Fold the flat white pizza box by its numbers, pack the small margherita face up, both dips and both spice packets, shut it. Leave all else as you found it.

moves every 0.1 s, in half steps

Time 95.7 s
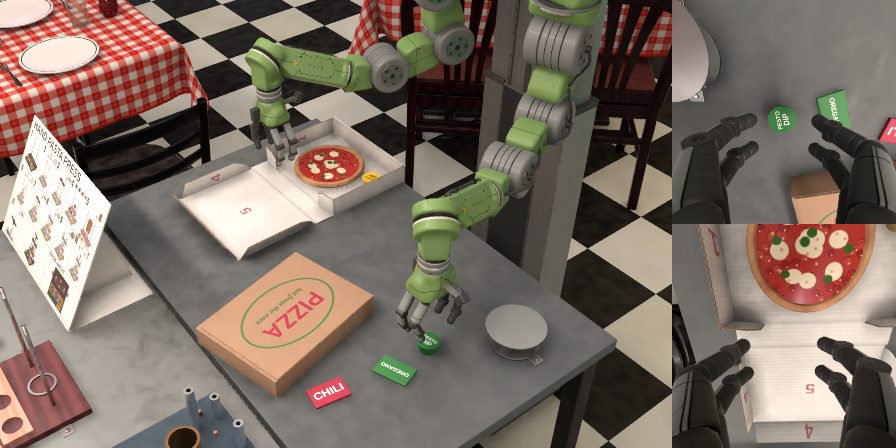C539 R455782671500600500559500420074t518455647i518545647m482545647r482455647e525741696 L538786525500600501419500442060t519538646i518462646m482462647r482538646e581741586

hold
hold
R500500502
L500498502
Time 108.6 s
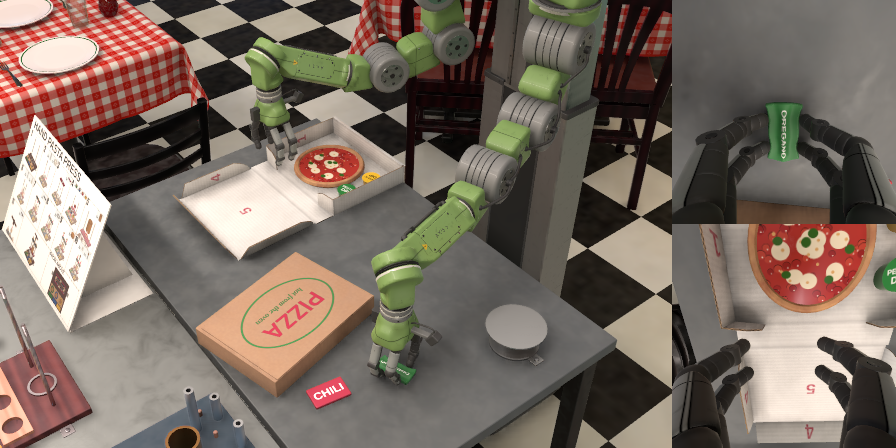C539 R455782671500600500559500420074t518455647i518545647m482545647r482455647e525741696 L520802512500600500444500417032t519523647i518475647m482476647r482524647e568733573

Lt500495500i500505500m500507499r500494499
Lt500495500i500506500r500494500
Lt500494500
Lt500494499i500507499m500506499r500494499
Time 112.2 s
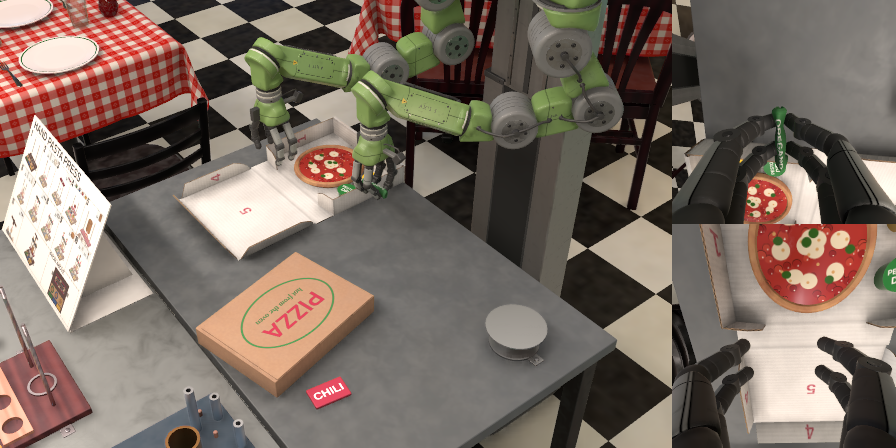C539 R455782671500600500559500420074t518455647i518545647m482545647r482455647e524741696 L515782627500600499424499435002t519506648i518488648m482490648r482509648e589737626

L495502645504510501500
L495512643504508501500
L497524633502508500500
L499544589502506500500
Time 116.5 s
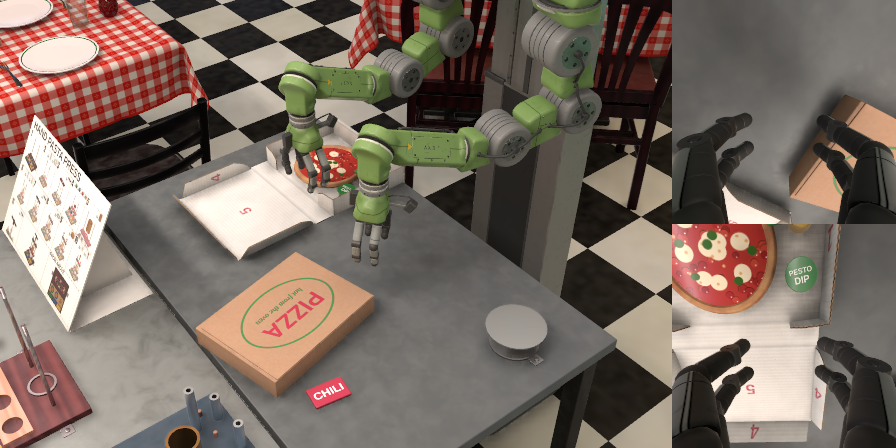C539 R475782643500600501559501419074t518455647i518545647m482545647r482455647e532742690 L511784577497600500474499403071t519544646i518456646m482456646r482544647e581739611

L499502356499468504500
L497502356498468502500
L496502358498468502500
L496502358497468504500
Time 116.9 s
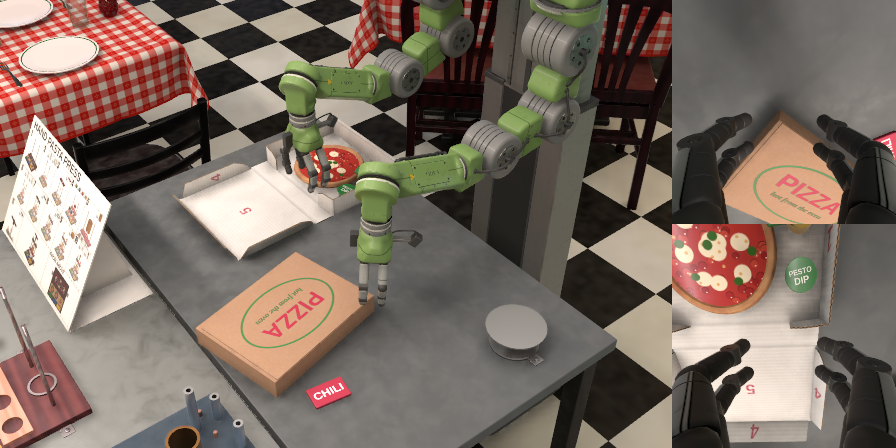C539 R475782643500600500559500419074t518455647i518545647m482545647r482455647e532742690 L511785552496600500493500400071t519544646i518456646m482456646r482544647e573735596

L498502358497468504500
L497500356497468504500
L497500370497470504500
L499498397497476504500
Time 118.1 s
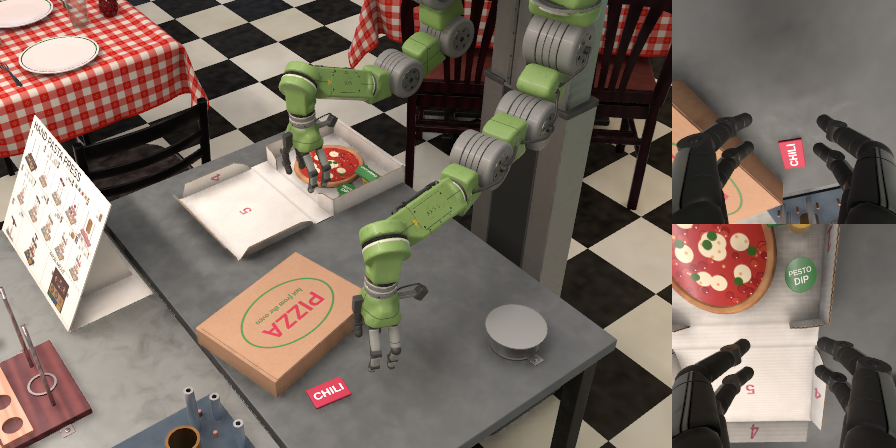C539 R475782643500600501559501419074t518455647i518545647m482545647r482455647e532742690 L510786510493600499525500403071t519544646i518456646m482456646r482544647e564723571

R499500504
R499500504
hold
hold
hold
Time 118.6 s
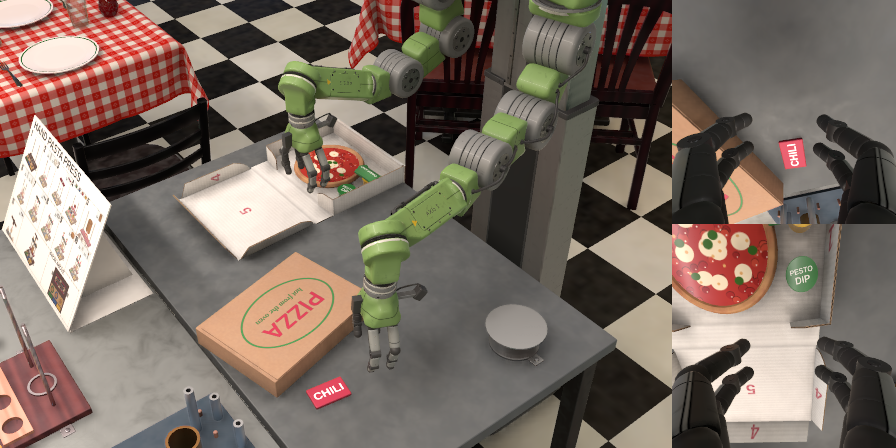C539 R475782643500600501559501419074t518455647i518545647m482545647r482455647e532742690 L510786510493600498525500403071t519544646i518456646m482456646r482544647e564723571

B507499500
B518498499
B530496498
B537495498
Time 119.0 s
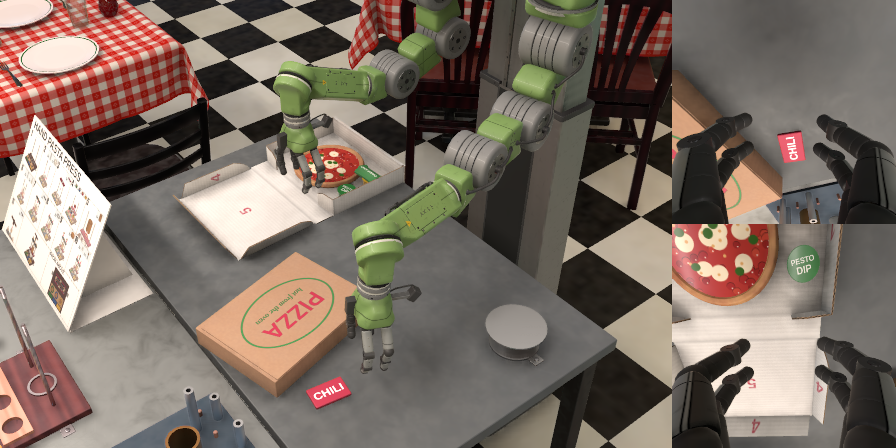C539 R470781641499600500559501419074t518455647i518545647m482545647r482455647e526742687 L505785508493600498525500403071t519544646i518456646m482456646r482544647e558723568

B539495498
B533496498
B521498499
hold
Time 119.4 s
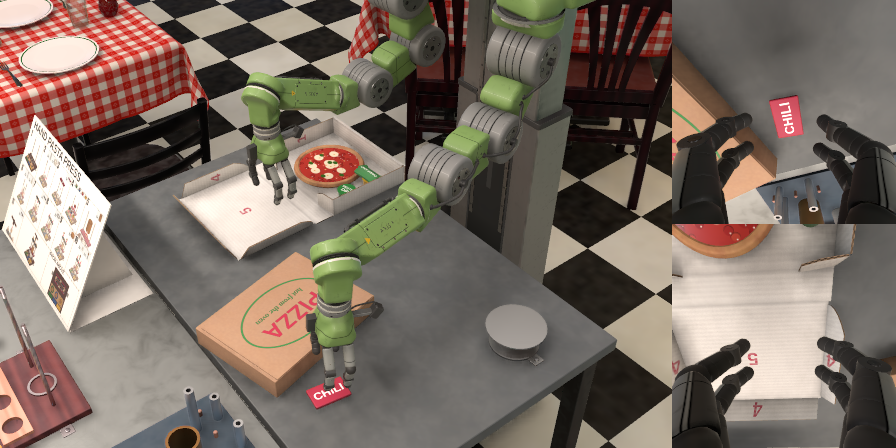C539 R455783633501600501558500419074t518455647i518545647m482545647r482455647e514742681 L489787501494600499524500403071t519544646i518456646m482456646r482544647e545723562

R515492508498500502500
hold
hold
hold
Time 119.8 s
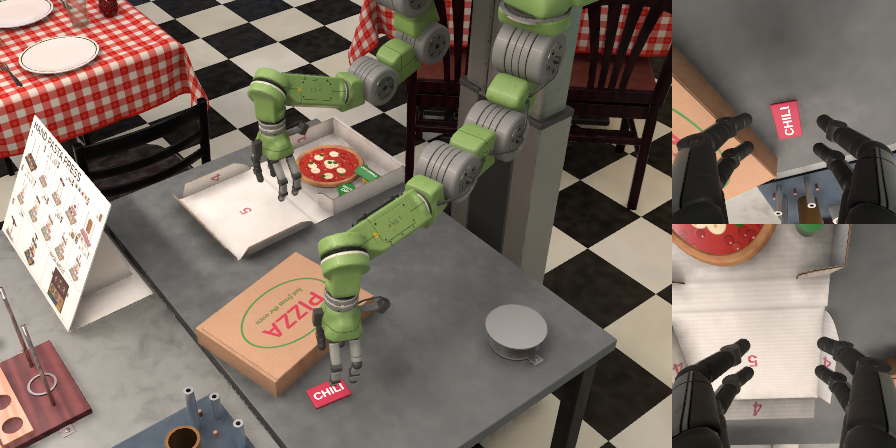C539 R459781635499600500558500419074t518455647i518545647m482545647r482455647e515742681 L493785502493600498524500403071t519544646i518456646m482456646r482544647e546723562

hold
hold
hold
hold
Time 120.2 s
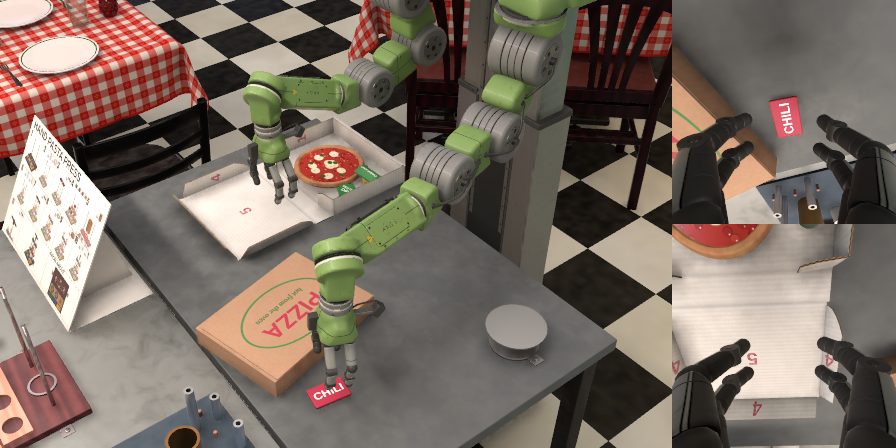C539 R457782634500600500558500419074t518455647i518545647m482545647r482455647e514742681 L491786501493600499524500403071t519544646i518456646m482456646r482544647e545723562

hold
L504528499t500498500i500502500m500502500r500498500
L505560495500498500500t500495500i500505500m500505500r500495500
L505570497
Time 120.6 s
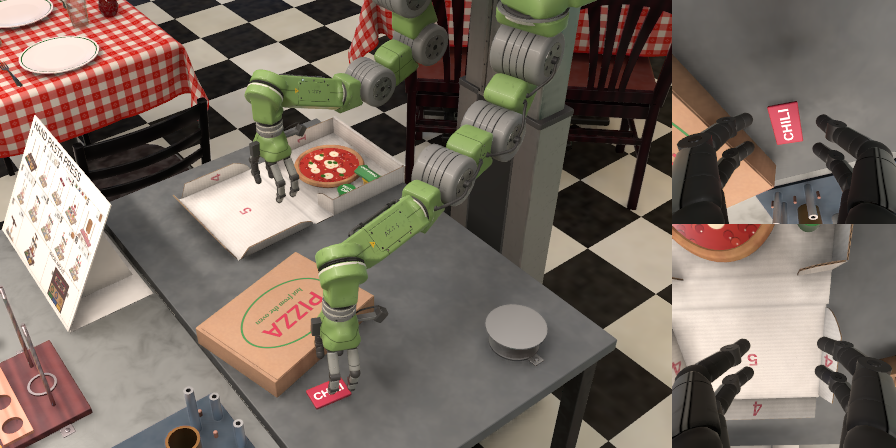C539 R457782634500600500558500419074t518455647i518545647m482545647r482455647e514742681 L492790501493600499524500403070t519543646i518457646m482457646r482543647e545725561

L504554501t500495500i500505500m500505500r500495500
L504538503t500495500i500505500m500505500r500495500
L503522505t500495500i500505500m500505500r500495500
L502508502t500495500i500505500m500505500r500495500
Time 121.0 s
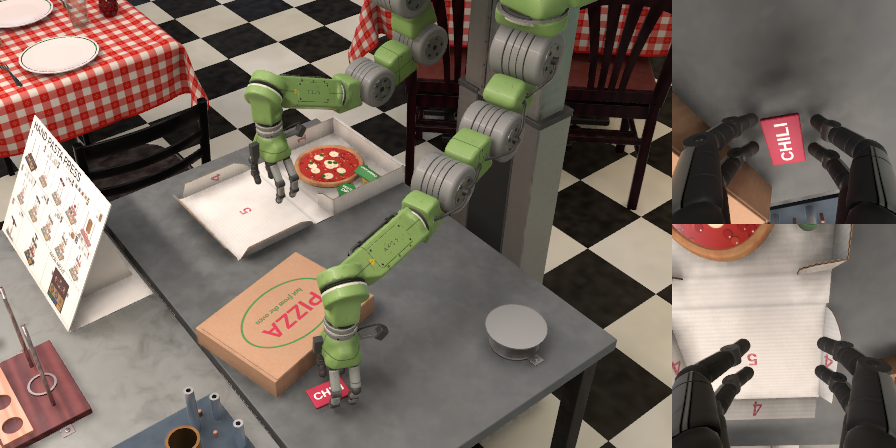C539 R457782634500600500558500419074t518455647i518545647m482545647r482455647e515742681 L492801501493600499525501403056t519536646i518464646m482463646r482537647e545728561

Lt500495500i500505500m500505500r500495500
Lt500495500i500505500m500505500r500495500
Lt500495500i500505500m500505500r500495500
Lt500495500i500505500m500505500r500495500
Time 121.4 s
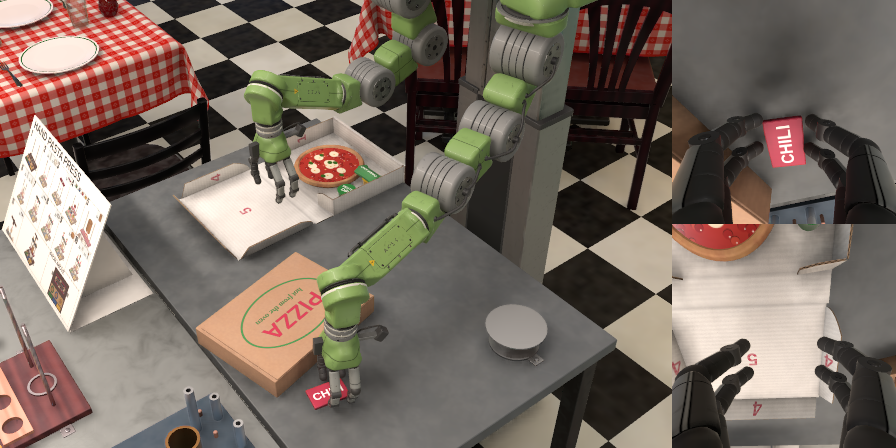C539 R457782634500600500558500419074t518455647i518545647m482545647r482455647e515742681 L492802500493600499525500403045t519530647i518469647m482468646r482532647e545728561

Lt500495500i500505500m500505500r500495500
Lt500495500i500505500m500505500r500495500
Lt500495500i500505500m500505500r500495500
Lt500495500i500505500m500505500r500495500
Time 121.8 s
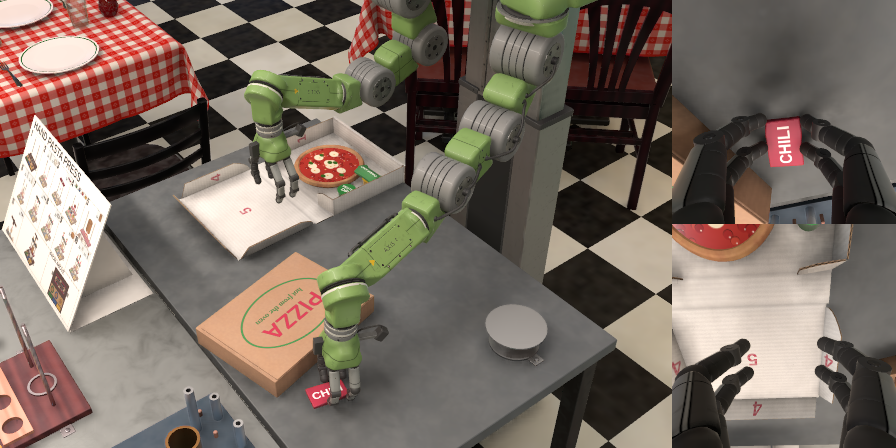C539 R457782634500600500558500419074t518455647i518545647m482545647r482455647e515742681 L492802501493600498525500403036t519525647i518473647m482474646r482527647e545728561

Lt500495500i500505500m500505500r500495500
Lt500495500i500506500m500505500r500494500
Lt500495500i500506500m500505500r500494500
Lt500495500i500506500m500505500r500494500
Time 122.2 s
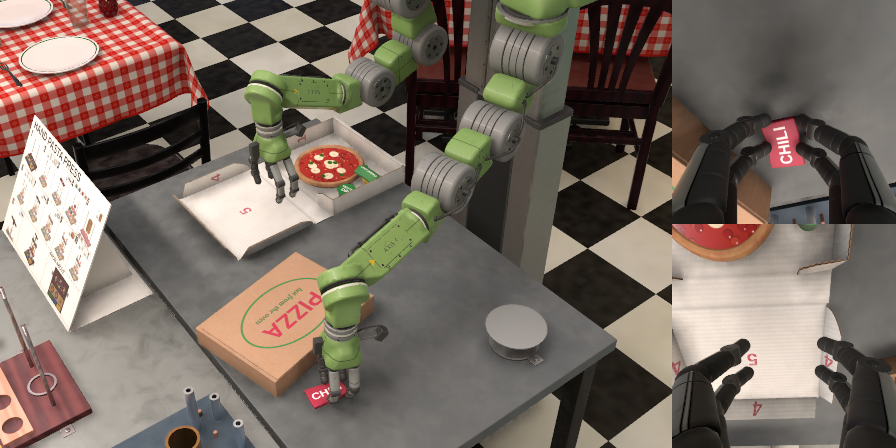C539 R457782634500600500558500419074t518455647i518545647m482545647r482455647e515742681 L492802501493600498525500403025t519519647i518478647m482478647r482522647e545728561

Lt500494500i500506500m500505500r500494500
Lt500494500i500506500m500506500r500494500
Lt500494499i500506499m500506499r500493499
Lt500493499i500506499m500507499r500493499
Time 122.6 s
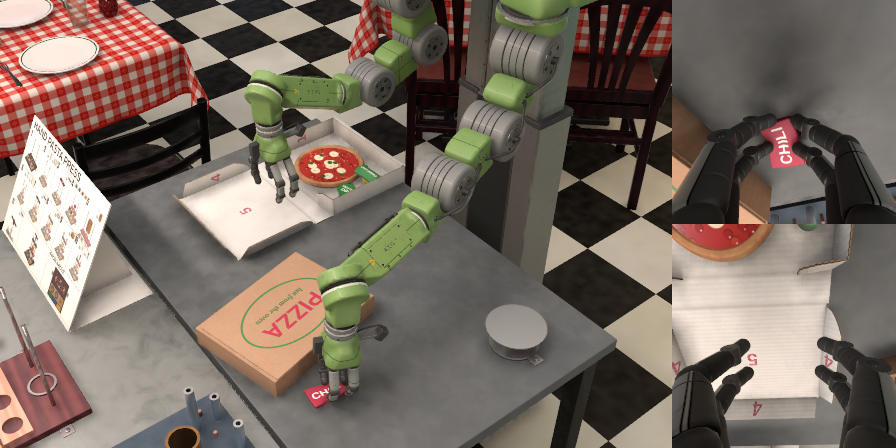C539 R457782634500600500558500419074t518455647i518545647m482545647r482455647e515742681 L492802501493600498525500403013t519514647i518485647m482480648r482517648e545728561

Lt500494500i500506500m500508499r500492499
Lt500494500
L501498504t500494499i500505500m500507499r500493499
L501484504t500493499i500506500m500503499r500492499
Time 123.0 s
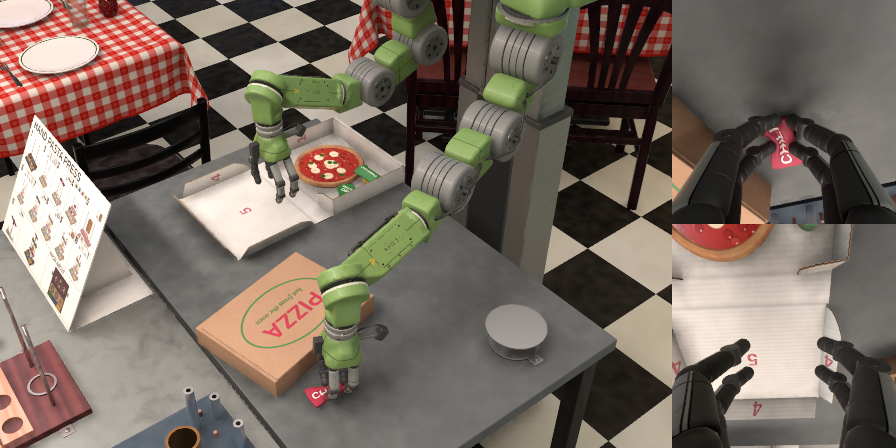C539 R457782634500600500558500419074t518455647i518545647m482545647r482455647e515742681 L492801501493600498525500403003t519509647i518489647m482484648r482513648e545728561

L502464502t500493499i500506499
L502442502i500508499r500493499
L502430502t500494499i500509498r500494499
L502426502t500497499i500504498r500495500
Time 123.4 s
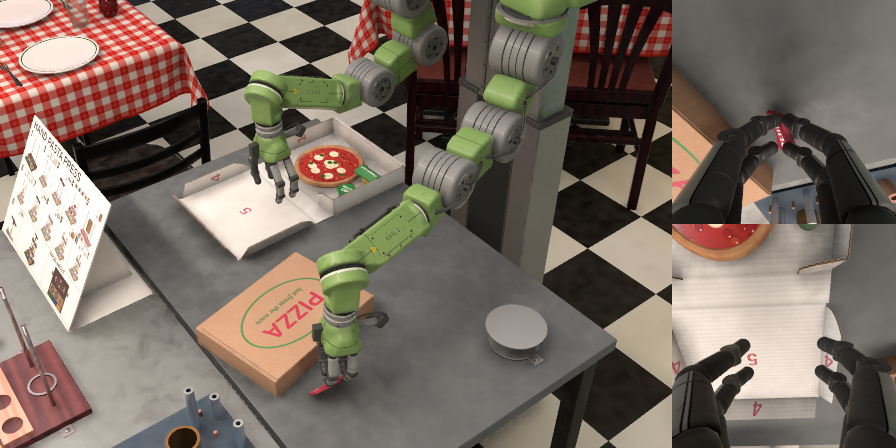C539 R457782634500600500558500419074t518455647i518545647m482545647r482455647e515742681 L492793501493600498525500403000t519505648i518490649m482486647r482506647e546725562

L502430502r500495500
L502454502t500494497i500510496m500504498r500497498
Lt500491496i500514495m500509497r500494496
Li500514495m500509497r500494496
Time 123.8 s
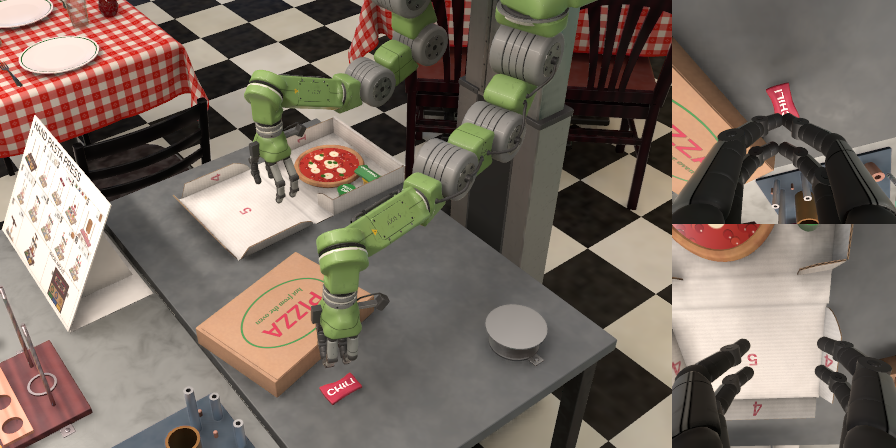C539 R457782634500600500558500419074t518455647i518545647m482545647r482455647e515742681 L492782501493600498525500403000t519504647i518492648m482488646r482501645e546721561

Lr500495497
Lt500495497i500511495m500505498r500496498
hold
L501496504
R502498502 Lt500496498i500509496m500503499r500498499
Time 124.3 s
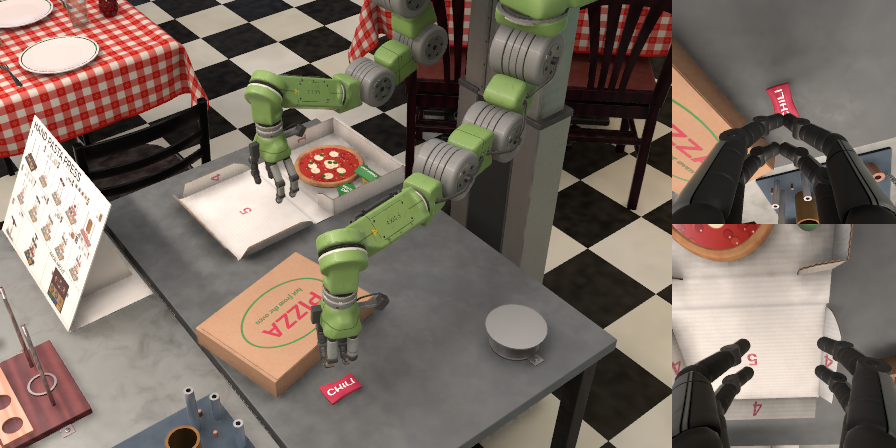C539 R457782634500600500558500419074t518455647i518545647m482545647r482455647e515742681 L492782501493600498525500403000t519505647i518493648m482489646r482502645e546721561

Lt500496498i500508497
Lt500496498
L502496502t500496498i500507497
hold
L505502505500486498500t500501499i500503498m500499500r500502500
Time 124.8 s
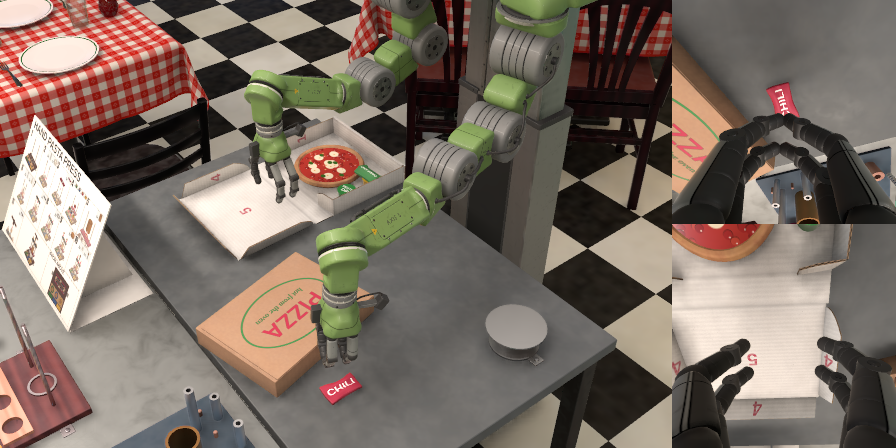C539 R457782634500600500558500419074t518455647i518545647m482545647r482455647e515742681 L492782501493600498526500403000t519505647i518493648m482489646r482502645e546721561

L515510510503464494500t500516501i500486501m500487502r500518503
L520516515503452492500t500529500i500468500m500473501r500533502
L520516515503450490500t500532500i500463500m500470501r500538501
L514512512503460492500t500526499r500528499e498504502
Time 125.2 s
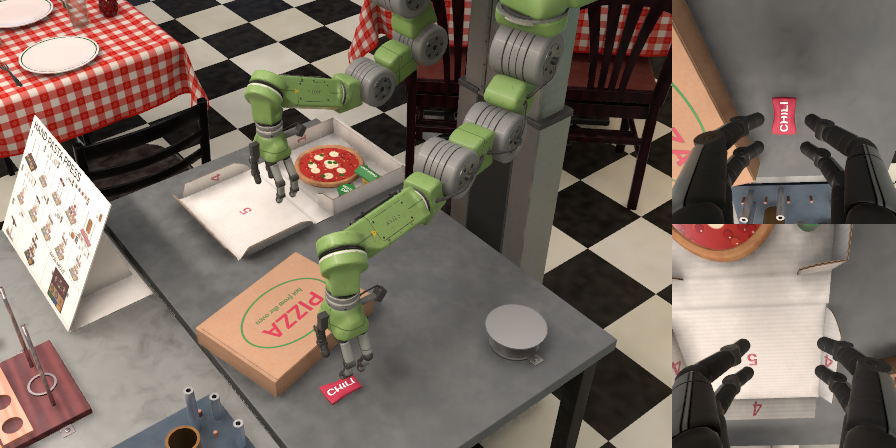C539 R457782634500600500558500419074t518455647i518545647m482545647r482455647e515742681 L496785503499600500556500417054t519535648i518464648m482464647r482534648e546721563

Lm500488499e496504499
L503500505t500506499i500495499
R502498502 L502496502500500500500
Lt500499500i500500499
hold
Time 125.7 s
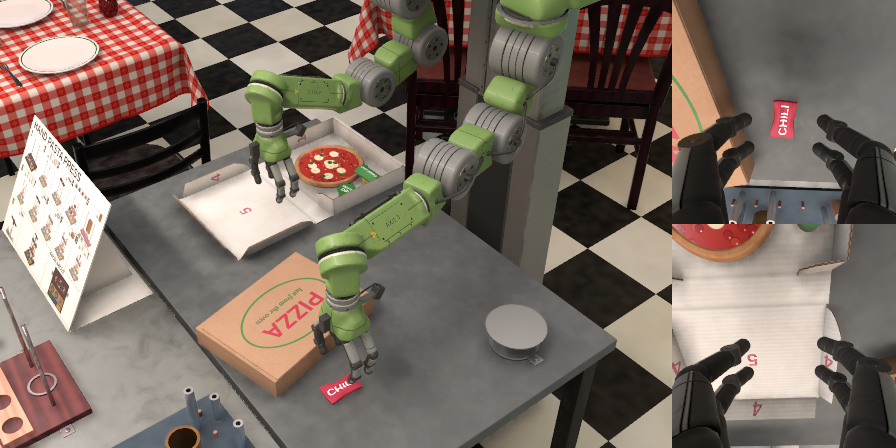C539 R457782634500600500558500419074t518455647i518545647m482545647r482455647e515742681 L496786503500600500560500420072t519544646i518456647m482457647r482543647e546722563

L503514505500502500500t500495500i500505500m500505500r500495500
L507546507500506500500t500495500i500505500
L509566509500508500500t500495500i500505500m500505500
L505564507t500495500i500505500m500505500r500495500
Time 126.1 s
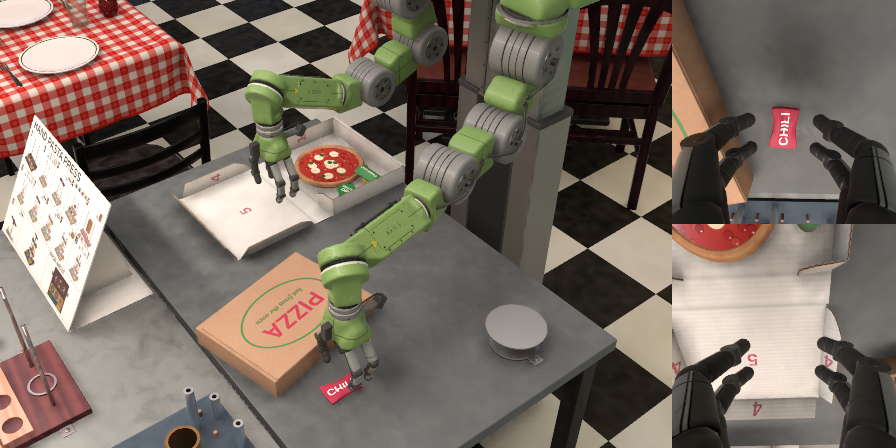C539 R457782634500600500558500419074t518455647i518545647m482545647r482455647e515742681 L497794504500600500557500418063t519539647i518460647m482461647r482539647e547726563

L501548504t500495500i500505500m500505500r500495500
L502532502t500495500i500505500m500505500r500495500
L502518502t500495500i500505500m500505500r500495500
Lt500495500i500505500m500505500r500495500
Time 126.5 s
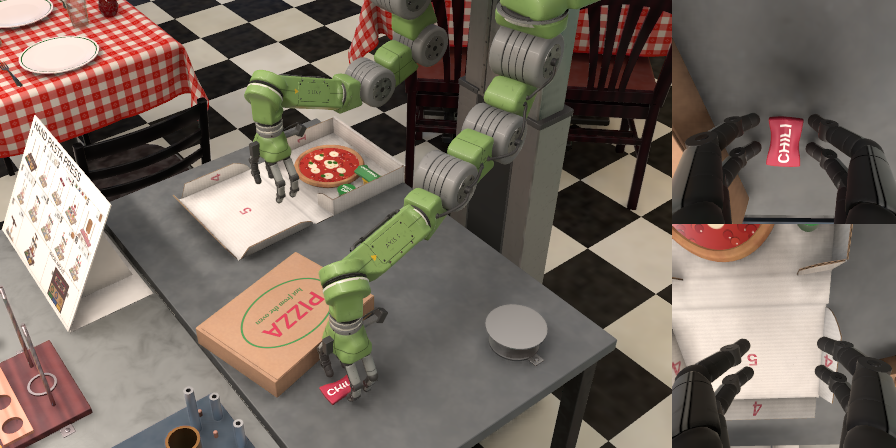C539 R457782634500600500558500419074t518455647i518545647m482545647r482455647e515742681 L497802504500600500557500418052t519533647i518466647m482466647r482534647e547729563

L502500502t500495500i500505500m500505500r500495500
Lt500495500i500505500m500505500r500495500
Lt500495500i500505500m500505500r500494500
Lt500495500i500505500m500505500r500494500
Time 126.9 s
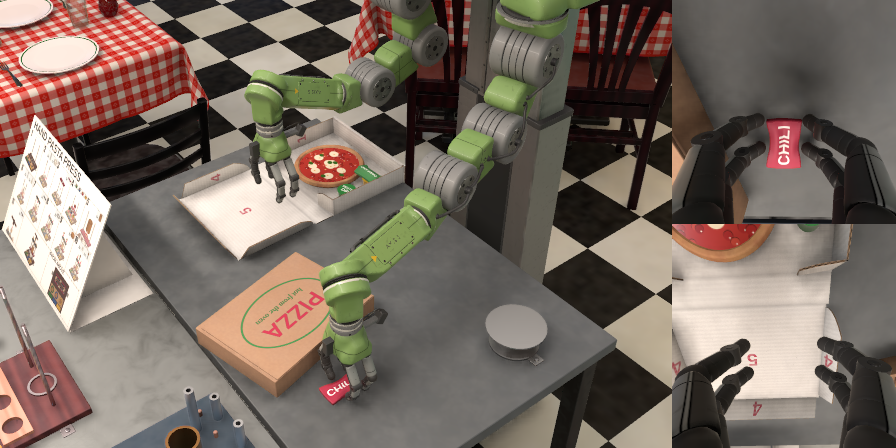C539 R457782634500600500558500419074t518455647i518545647m482545647r482455647e515742681 L497802504500600500557500418042t519528647i518470647m482471647r482529647e547729563

Lt500495500i500505500m500505500r500494500
Lt500495500i500505500m500505500r500494500
Lt500494500i500505500m500505500r500494500
Lt500494500i500506500m500505500r500494500
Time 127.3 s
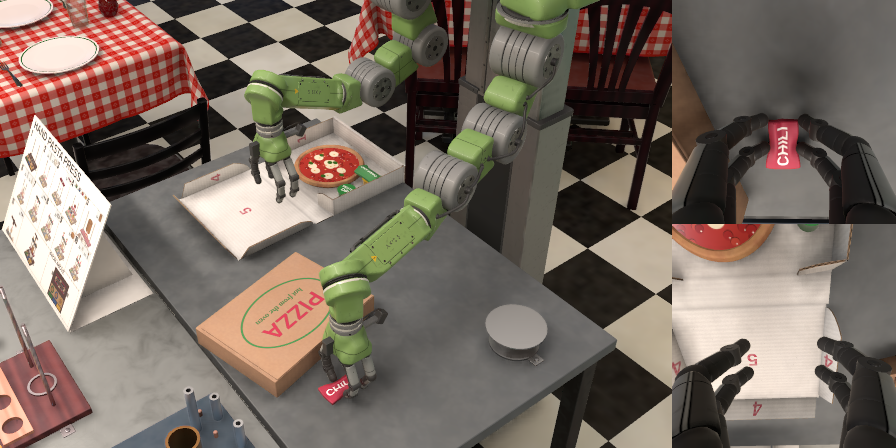C539 R457782634500600500558500419074t518455647i518545647m482545647r482455647e515742681 L497802504500600500557500418031t519522647i518475647m482476647r482522647e547729563

Lt500494500i500506500m500505500r500494500
Lt500494500i500506500m500506500r500493500
Lt500493499i500507499r500493499
Lt500493499i500507499m500506499r500493499
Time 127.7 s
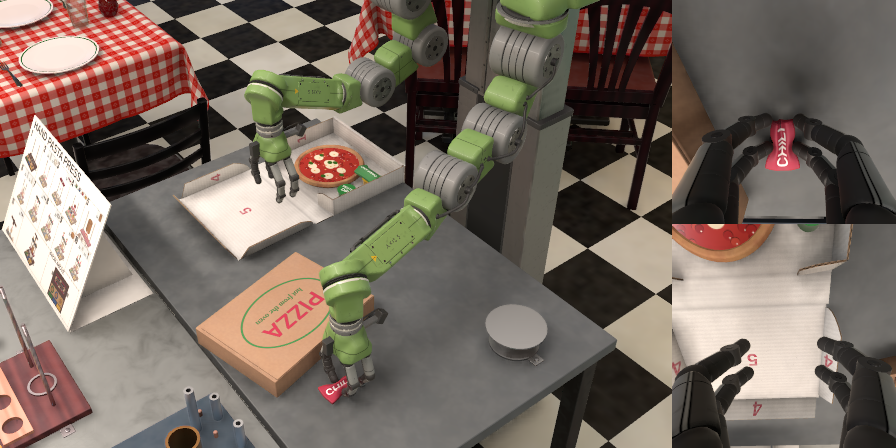C539 R457782634500600500558500419074t518455647i518545647m482545647r482455647e515742681 L497802504500600500557500418021t519516647i518479647m482480647r482517648e547729563

Lt500493499i500507499m500507499r500492499
Lt500494499i500507499
Lt500494499m500506499r500493499
Lt500494499i500507499m500507499r500492498
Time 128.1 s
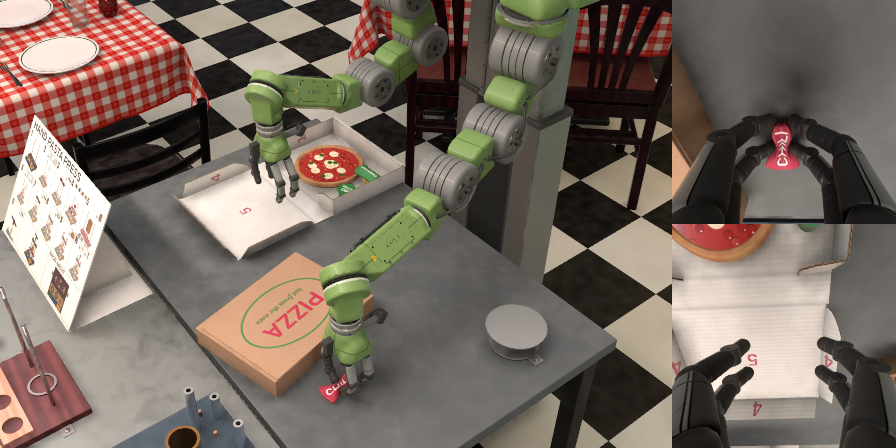C539 R457782634500600500558500419074t518455647i518545647m482545647r482455647e515742681 L497802504500600500557500418012t519511647i518483647m482483647r482514648e547729563

Li500507499r500497498
Lt500494499m500502499
L502488502t500494500i500507499m500502499r500497499
L502470502t500494499i500508499r500497499
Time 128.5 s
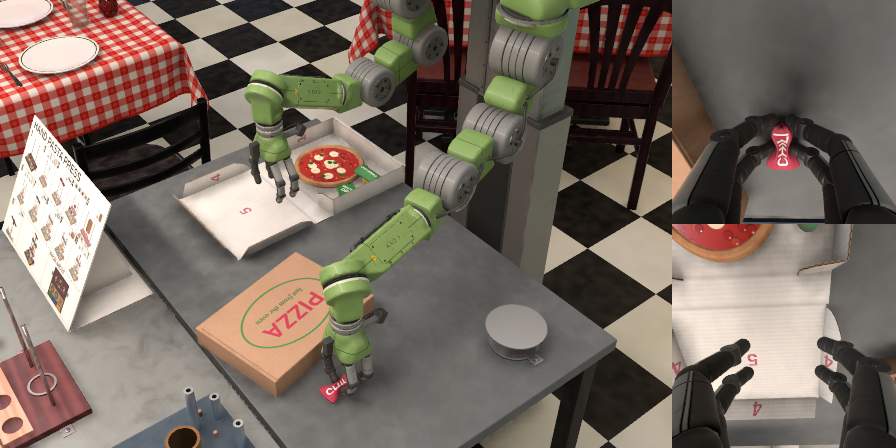C539 R457782634500600500558500419074t518455647i518545647m482545647r482455647e515742681 L497802504500600500557500418007t519508647i518485648m482483648r482515647e547729563

L502448502t500493499r500498499
L502434502t500494499i500508499r500497499
L502426502i500508499
L500426502t500496498i500506497m500506498r500494498
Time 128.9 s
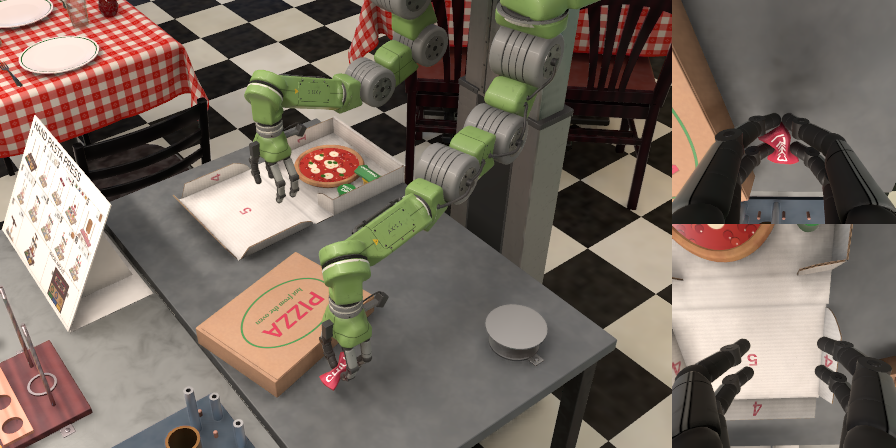C539 R457782634500600500558500419074t518455647i518545647m482545647r482455647e515742681 L497791504500600500557500418000t519505648i518489648m482482648r482515648e547724564

L500442502t500492496i500512495m500512496r500488496
L502470502t500490495i500513494m500513495r500487495
Lm500512496
hold
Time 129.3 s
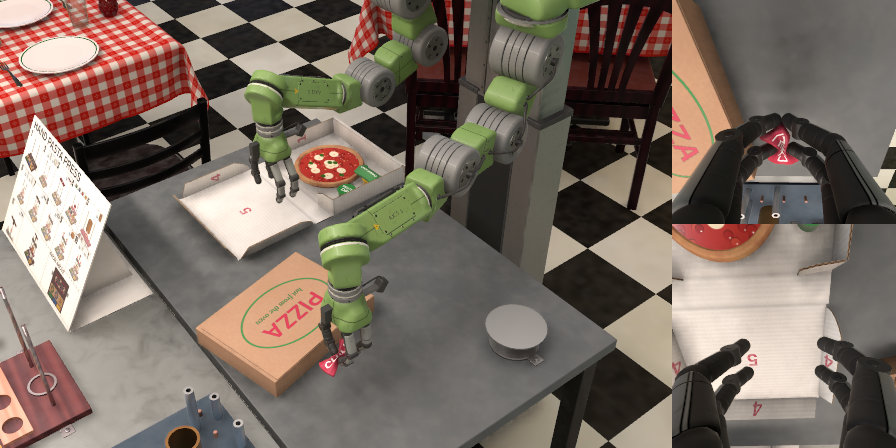C539 R457782634500600500558500419074t518455647i518545647m482545647r482455647e515742681 L497782504500600500557500418000t519504648i518489648m482485647r482512647e547721564

hold
B499498500
B494491500
B487482500
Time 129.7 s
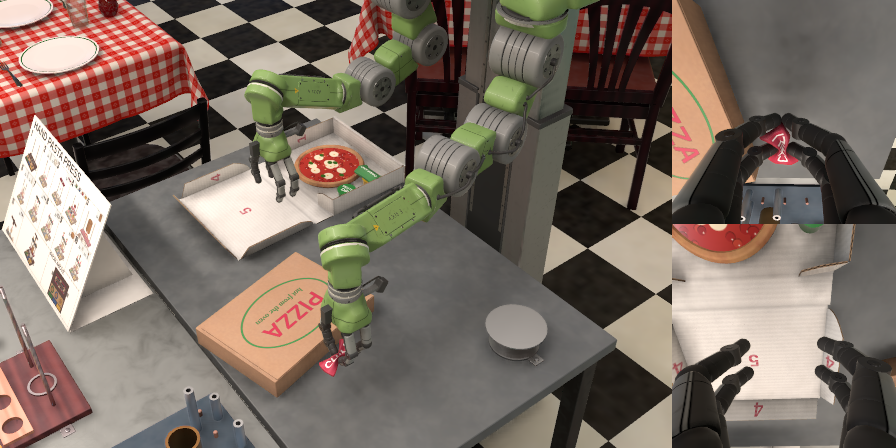C539 R457782636500600501558501419074t518455647i518545647m482545647r482455647e515742682 L497783506500600501557501418000t519504648i518489648m482486647r482511647e547721565

B479472500
B472463500
B467456500
L501494508 B463451500
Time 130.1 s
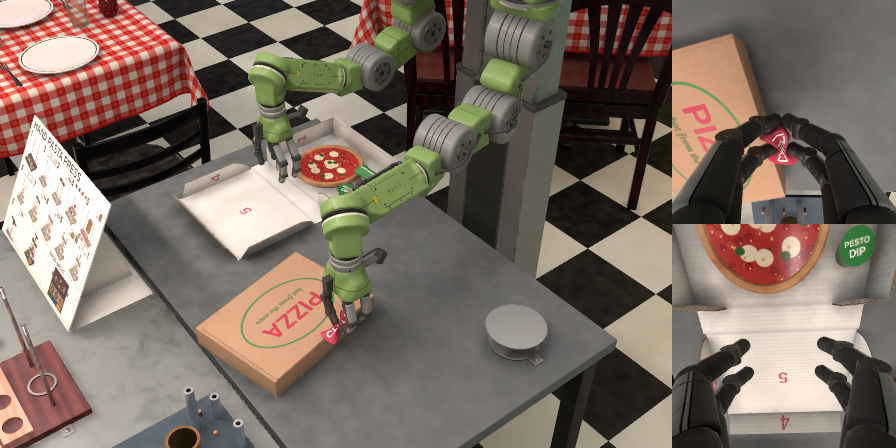C539 R458782657500600500558500419074t518455647i518545647m482545647r482455647e515742701 L498781527500600500557500418000t519504648i518489648m482486647r482511647e548721583

B461447499
B460445500
B460446500
B461448500
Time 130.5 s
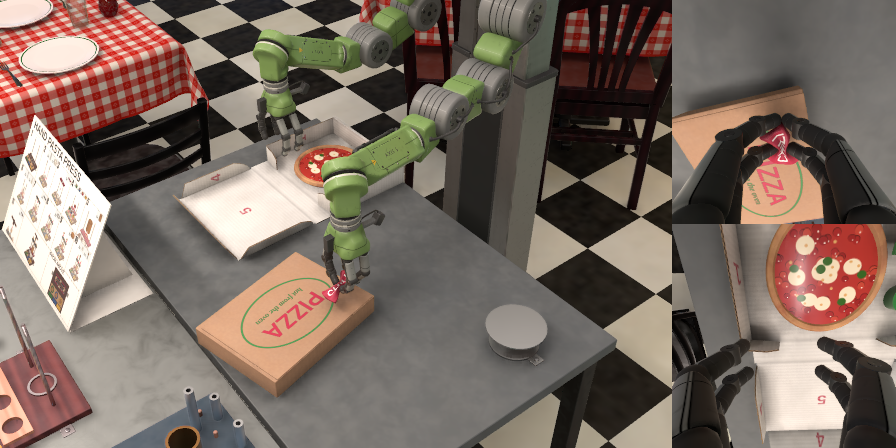C539 R458782685500600500558500419074t518455647i518545647m482545647r482455647e516742728 L498782555500600500557500418000t519504648i518489648m482486647r482511647e548721611

B464452499
B468458500
B474465500
B480473500
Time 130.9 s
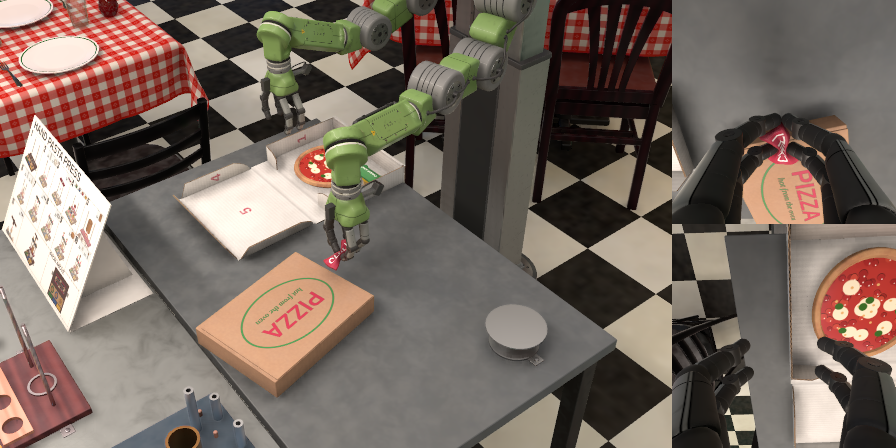C539 R459782705500600500558500419074t518455647i518545647m482545647r482455647e516742751 L499781575500600500557500418000t519504648i518489648m482486647r482511647e549721633

B487482500
hold
hold
hold
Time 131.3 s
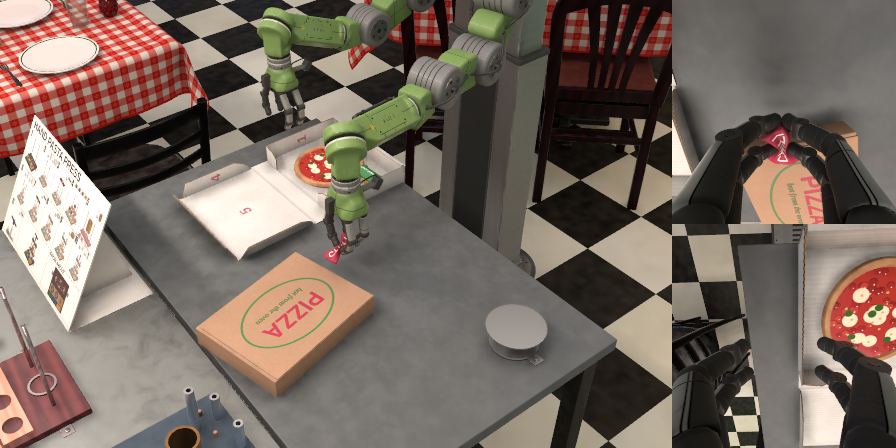C539 R459782710500600500558500419074t518455647i518545647m482545647r482455647e516742756 L499782580500600500557500418000t519504648i518489648m482486647r482511647e549721639

hold
hold
hold
hold
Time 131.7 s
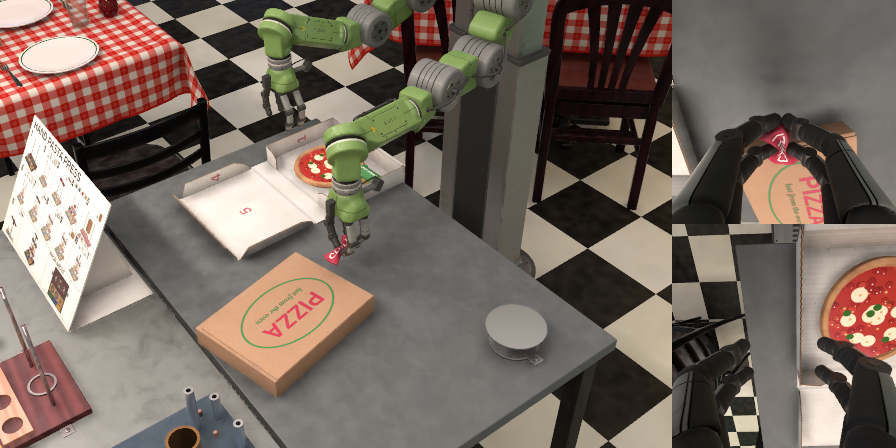C539 R459782709500600500558500419074t518455647i518545647m482545647r482455647e517742756 L499782580500600500557500418000t519504648i518489648m482486647r482511647e549721639

hold
hold
hold
hold
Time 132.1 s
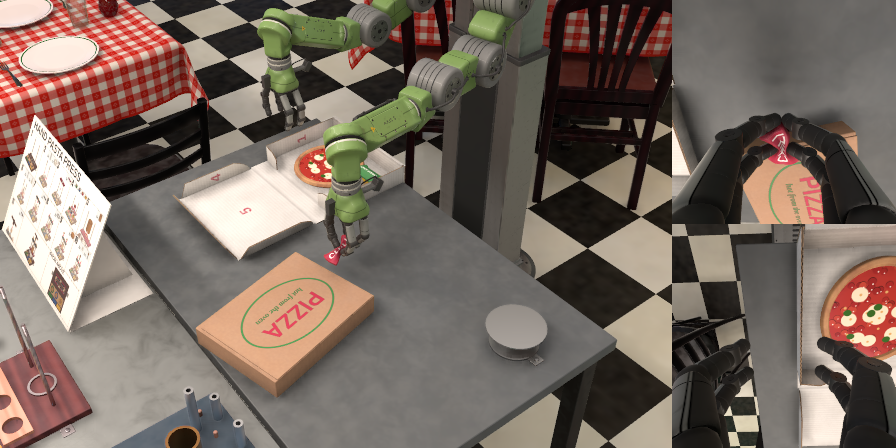C539 R459782709500600500558500419074t518455647i518545647m482545647r482455647e516742756 L499782580500600500557500418000t519504648i518489648m482486647r482511647e549721639

hold
L503496533500518500500
L505498565500540500500
L506500598500560500500
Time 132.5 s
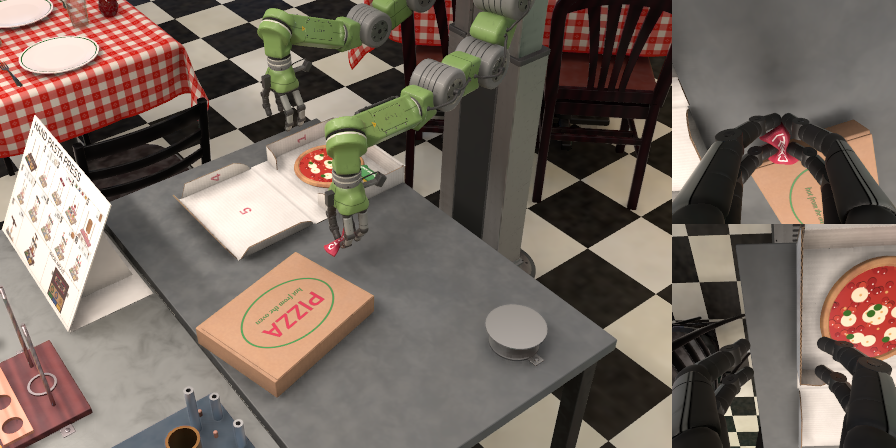C539 R459782709500600500558500419074t518455647i518545647m482545647r482455647e517742756 L499782586500600500545500411000t519504648i518489648m482486647r482511647e551724644

L508498614500572500500
L506498624500578500500
L506500626500578500500
L506502626502580498500
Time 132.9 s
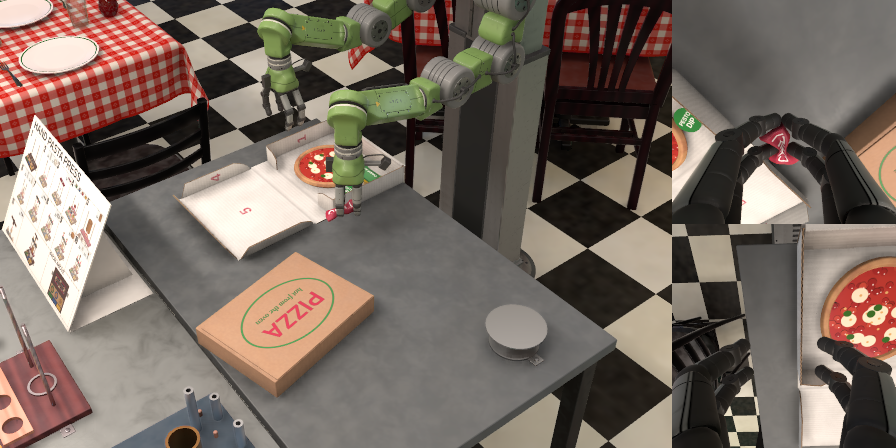C539 R459782710500600500558500419074t518455647i518545647m482545647r482455647e516742756 L500782613499600499487499401000t519504648i518489648m482486647r482511647e558732661

L508502624502580498500
L508500624502580498500
L508502624502578498500
L507516618502574498500
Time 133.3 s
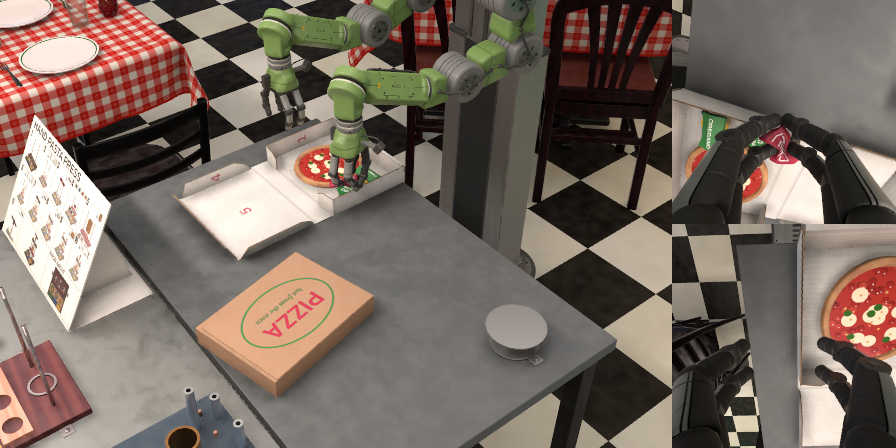C539 R459782710500600500558500419074t518455647i518545647m482545647r482455647e516742756 L501782638500600499436499423000t519504648i518489648m482486647r482511647e566737675

L505532604502566498500
L505548565502542500500
L502554525
Re500498500 L501546504502504500500e502532500
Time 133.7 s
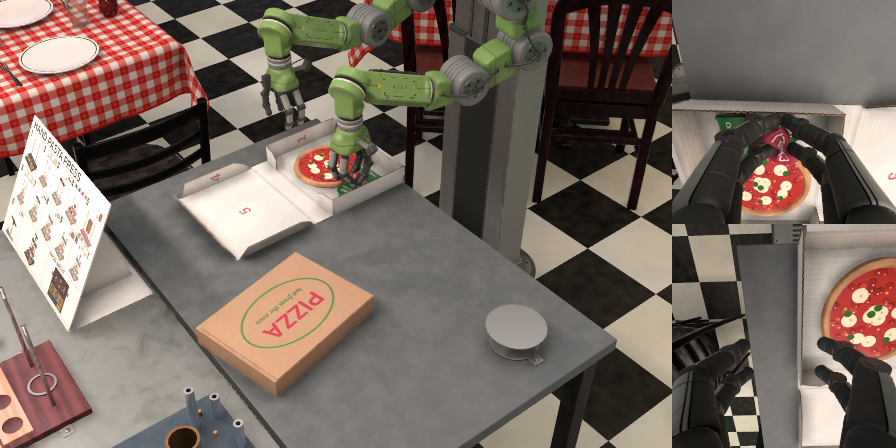C539 R459782710500600500558500419074t518455647i518545647m482545647r482455647e516742756 L502790649499600499419499441000t519504647i518489647m482486647r482511647e571743681

L502538502
L504540503
hold
hold
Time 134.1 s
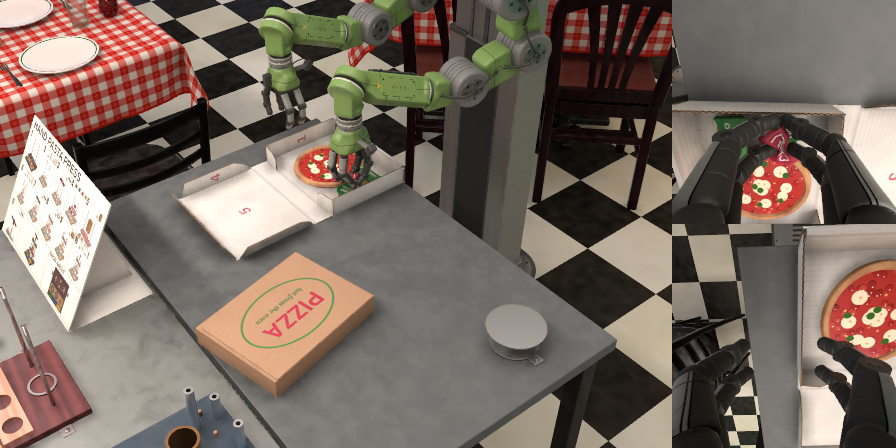C539 R460782710500600500558500419074t518455647i518545647m482545647r482455647e516742756 L501790649500600497419498441000t519503647i518489646m482486647r482511647e570745681

hold
hold
R497500495
R495502493
R495502491
